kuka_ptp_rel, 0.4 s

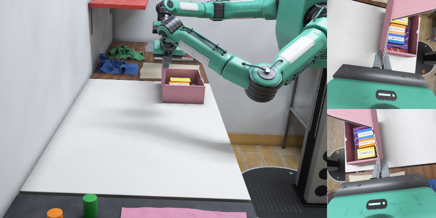R joints 77 43 -74 85 109 -72 -56, 669 -160 179, 0 62 -79, 100 3 3, 3. L joints 59 38 -46 89 92 -84 -48, 660 166 177, 4 -62 -79, -100 -4 -2, 3. Torso joints 616. Base. Camera 688 1598 570, -2 -93 -38, -100 0 4

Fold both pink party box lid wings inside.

R: PTP_REL {A1 0.52, A2 1.66, A3 -1.45, A4 3.05, A5 -1.16, A6 3.34, A7 5.12}
R: GRIP(6.4)
L: PTP_REL {A1 -1.12, A2 1.11, A3 0.32, A4 2.82, A5 -1.68, A6 2.32, A7 4.22}
L: GRIP(6.7)
